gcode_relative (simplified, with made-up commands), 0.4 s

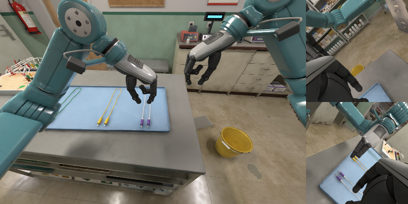R 491 -138 213, -1 0 -100, 0 100 0, 10, tips 15 29 124, 15 65 125, 7 43 74. L 444 29 172, 0 0 -100, 0 100 0, 8, tips 15 -30 124, 16 -62 126, 6 -44 74. Base. Head 0 43. Camera 202 0 391, 73 0 -68, 0 -100 0

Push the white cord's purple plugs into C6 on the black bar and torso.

T1 G91 G1 X0.0 Y0.0 Z0.0 A0.0 B0.0 C0.0 S10.0
T2 G91 G1 X4.5 Y-1.6 Z-13.9 A0.0 B0.0 C-0.8 S7.4
M100 (base) 0.3 0.4 0.0
